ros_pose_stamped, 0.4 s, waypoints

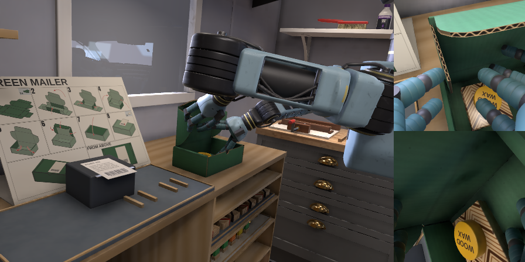R 553 -34 954, 69 44 -57, -39 -44 -81, 112, tips 19 -65 131, 19 66 131, -19 60 134, -19 -66 131. L 544 74 1037, 70 -22 -68, -30 -95 0, 32, tips 19 26 131, 19 -22 130, -19 -26 131, -19 26 131. Base. Camera 6 844 1226, 55 -80 -22, -81 -58 8
right_pose: {position: {x: 0.5526, y: -0.0343, z: 0.9535}, orientation: {x: -0.810, y: 0.361, z: -0.253, w: 0.386}}
right_gripper: {position: 0.1117}
right_thumb: {thumb_x: 0.0187, thumb_y: -0.0655, thumb_z: 0.1314}
right_index: {index_x: 0.0186, index_y: 0.0656, index_z: 0.1314}
right_middle: {middle_x: -0.0186, middle_y: 0.0601, middle_z: 0.1340}
right_ring: {ring_x: -0.0186, ring_y: -0.0659, ring_z: 0.1313}
left_pose: {position: {x: 0.5440, y: 0.0743, z: 1.0368}, orientation: {x: 0.906, y: -0.138, z: 0.395, w: 0.062}}
left_gripper: {position: 0.0319}
left_thumb: {thumb_x: 0.0185, thumb_y: 0.0262, thumb_z: 0.1312}
left_index: {index_x: 0.0186, index_y: -0.0219, index_z: 0.1303}
left_middle: {middle_x: -0.0186, middle_y: -0.0264, middle_z: 0.1310}
left_ring: {ring_x: -0.0186, ring_y: 0.0261, ring_z: 0.1311}
base: {forward: 0.0000, left: 0.0000, turn_left: 0.000}

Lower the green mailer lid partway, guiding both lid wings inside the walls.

right_pose: {position: {x: 0.5528, y: -0.0363, z: 0.9415}, orientation: {x: -0.812, y: 0.359, z: -0.258, w: 0.382}}
right_thumb: {thumb_x: 0.0181, thumb_y: -0.0662, thumb_z: 0.1312}
right_index: {index_x: 0.0186, index_y: 0.0668, index_z: 0.1310}
right_middle: {middle_x: -0.0186, middle_y: 0.1000, middle_z: 0.1070}
right_ring: {ring_x: -0.0186, ring_y: -0.0650, ring_z: 0.1313}
left_pose: {position: {x: 0.5545, y: 0.1059, z: 1.0391}, orientation: {x: 0.896, y: -0.199, z: 0.388, w: 0.087}}
left_gripper: {position: 0.0355}
left_thumb: {thumb_x: 0.0185, thumb_y: 0.0256, thumb_z: 0.1313}
left_index: {index_x: 0.0186, index_y: -0.0262, index_z: 0.1309}
left_middle: {middle_x: -0.0186, middle_y: -0.0260, middle_z: 0.1313}
left_ring: {ring_x: -0.0186, ring_y: 0.0261, ring_z: 0.1312}
base: {forward: -0.0001, left: 0.0004, turn_left: 0.001}
